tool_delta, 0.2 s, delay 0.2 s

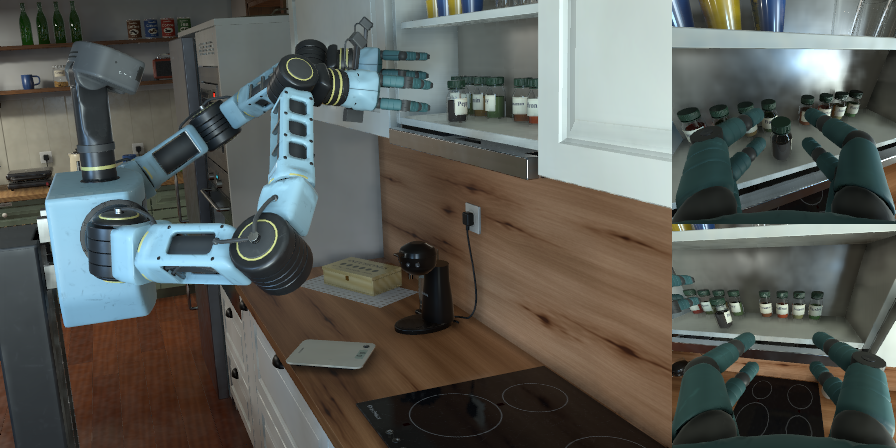R 124 83 1301, 89 17 43, 44 0 -90, 59, tips 19 -38 131, 19 38 131, -19 37 131, -19 -37 131. L 167 41 1550, 100 10 0, 0 0 -100, 42, tips 19 29 131, 19 -29 131, -19 -29 131, -19 29 131. Camera 1687, -1 22 97, 100 6 0

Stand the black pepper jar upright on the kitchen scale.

R500500499500500500501t500499500i500501500m500499500r500501500 L501502509500501500501t500500500i500499500m500499500r500500500
